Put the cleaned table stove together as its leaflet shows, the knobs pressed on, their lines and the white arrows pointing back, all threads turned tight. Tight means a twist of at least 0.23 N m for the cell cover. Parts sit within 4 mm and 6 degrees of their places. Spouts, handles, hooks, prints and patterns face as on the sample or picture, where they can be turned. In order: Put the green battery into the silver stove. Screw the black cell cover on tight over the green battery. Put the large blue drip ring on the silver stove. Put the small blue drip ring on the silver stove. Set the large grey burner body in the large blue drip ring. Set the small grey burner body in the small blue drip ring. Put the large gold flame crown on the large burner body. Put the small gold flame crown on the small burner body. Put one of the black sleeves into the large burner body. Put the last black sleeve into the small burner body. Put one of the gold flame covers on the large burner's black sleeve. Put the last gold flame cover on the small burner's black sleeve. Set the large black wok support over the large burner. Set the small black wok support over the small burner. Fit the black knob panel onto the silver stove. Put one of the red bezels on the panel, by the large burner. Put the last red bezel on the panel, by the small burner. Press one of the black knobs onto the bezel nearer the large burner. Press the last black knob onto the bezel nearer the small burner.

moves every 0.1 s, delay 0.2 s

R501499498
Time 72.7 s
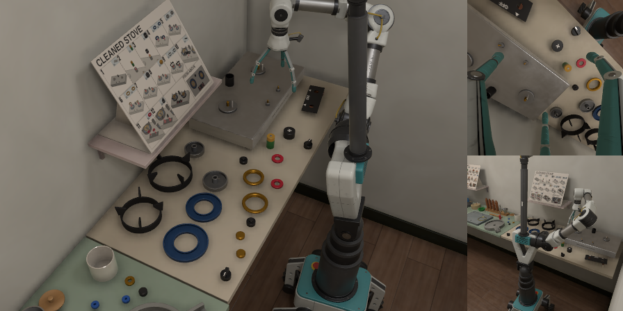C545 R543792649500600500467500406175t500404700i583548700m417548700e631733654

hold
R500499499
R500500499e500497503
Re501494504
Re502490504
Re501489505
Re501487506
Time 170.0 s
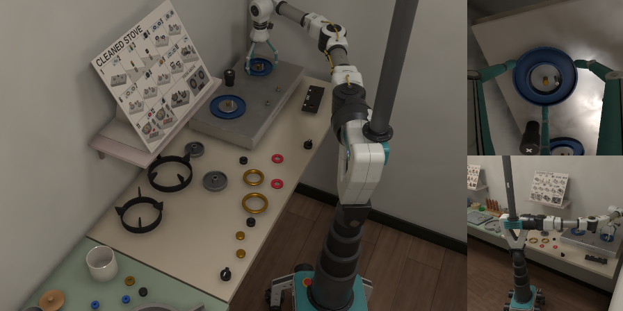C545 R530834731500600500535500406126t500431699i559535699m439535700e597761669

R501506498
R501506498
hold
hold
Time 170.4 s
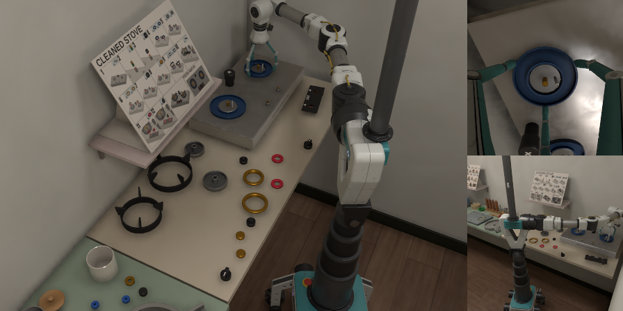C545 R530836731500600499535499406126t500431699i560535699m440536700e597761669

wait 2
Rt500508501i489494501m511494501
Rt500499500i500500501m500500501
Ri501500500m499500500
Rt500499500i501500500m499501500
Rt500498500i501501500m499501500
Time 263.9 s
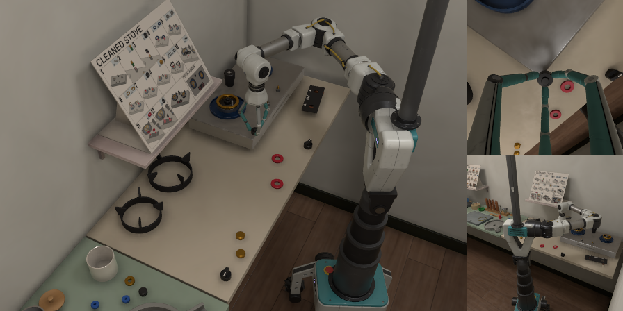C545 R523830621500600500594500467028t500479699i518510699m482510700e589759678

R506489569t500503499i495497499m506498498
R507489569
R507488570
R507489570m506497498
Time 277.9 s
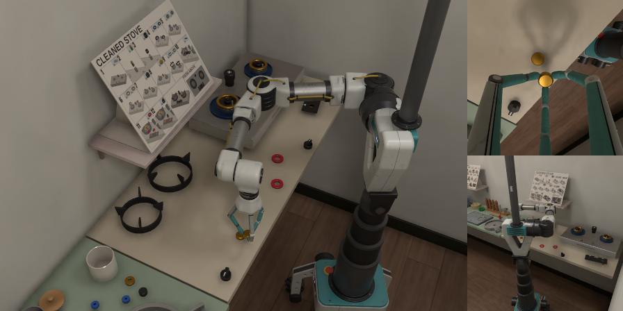C545 R514842505500600500594500467026t500481699i518511699m483510699e526764593

R526488566e519490567
R523488567
R520488567
R518488568
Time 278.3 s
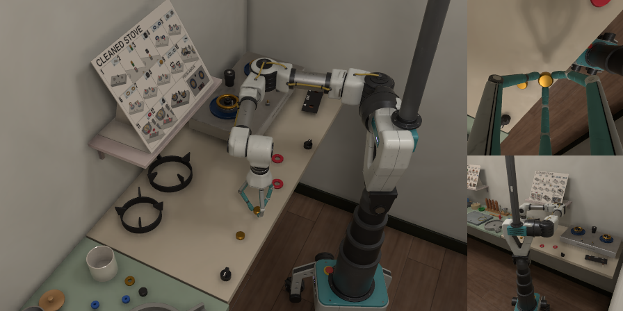C545 R522838527500600499594500467026t500481699i518511699m483510699e530761616

R515488569
R512488569
R509488570
R506488570
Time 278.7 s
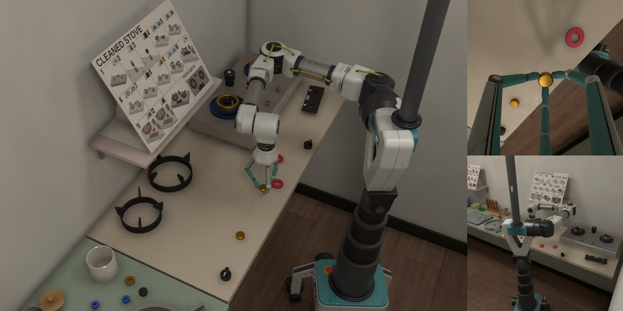C545 R528835549500600499594500467026t500481699i518511699m483510699e540759638

R503488570
R500488570e558497550
R496488570e559496545
R493488570
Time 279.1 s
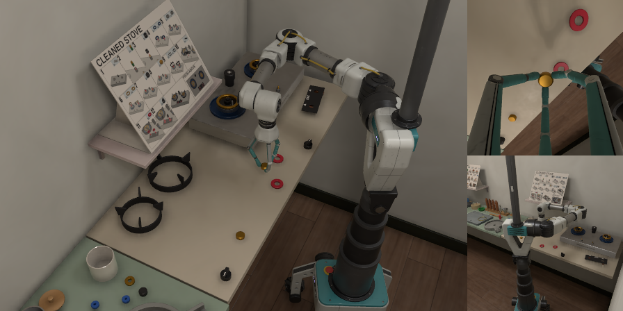C545 R530831573500600499594500467026t500481699i518511699m483510699e556758657

R489488569
R487488569
R484488568
R481487568
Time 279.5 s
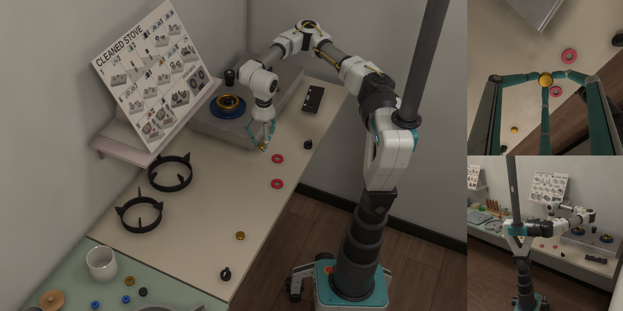C545 R527828596500600499594500467026t500481699i518511699m483510699e575757671

R478487566
R475487566
R473488565
R471488564e508497503
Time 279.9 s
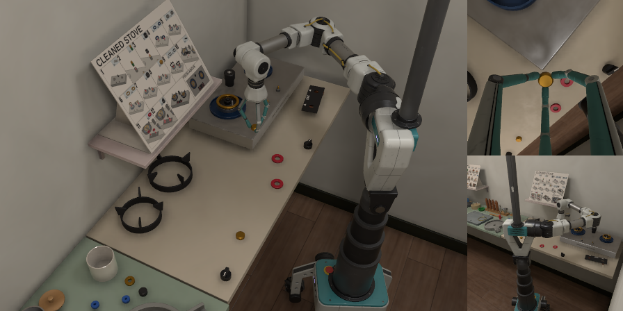C545 R521824619501600499594499467026t500481699i518511699m483510699e587758677

R468488563e502496501
R466488561e495495499
R465491560e488497496
R464495557e482498493
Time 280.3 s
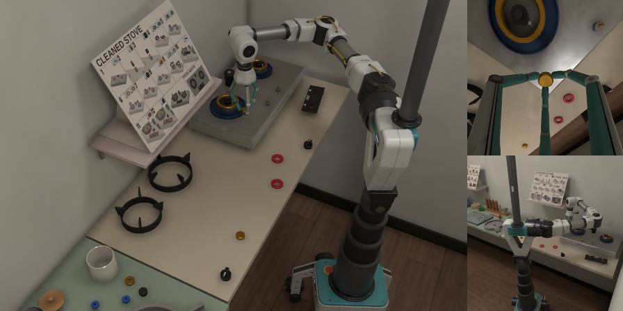C545 R511820640501600499594499467026t500481699i518511699m483510699e590757678

R468503548e481500493
R477511534e487501495
R487514519e492502497
R495509508e498502499
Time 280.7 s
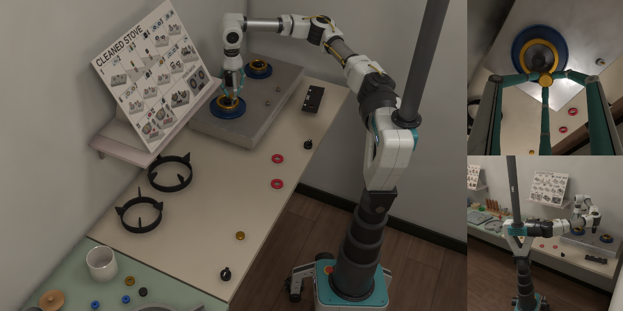C545 R499819659501600499594499467026t500481699i518511699m483510699e586756676

Re500502500
R500500499501500501500
Ri487494496
hold
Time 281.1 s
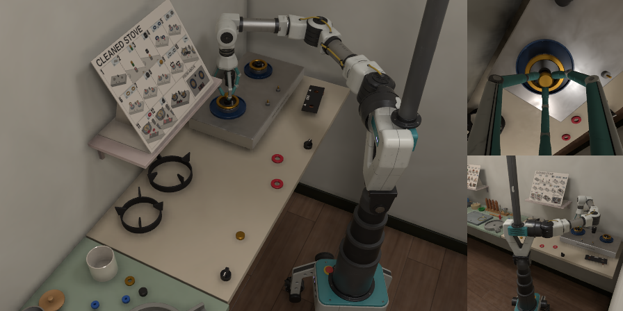C545 R496823664501600500594499467026t500481699i518511699m483510699e584756675

hold
hold
hold
R502497498
hold
